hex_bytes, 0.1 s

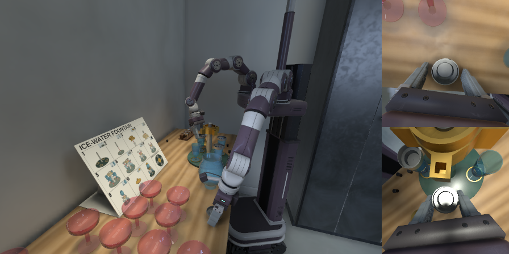R 70 384 1031, 30 90 -30, -73 2 -68, 57. L 96 491 505, -26 96 10, 37 0 93, 80. Base. Camera 507, 0 30 95, 100 -1 0

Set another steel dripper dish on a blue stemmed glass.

8008008007FB8047FB37D8038007FD800800800939800800800
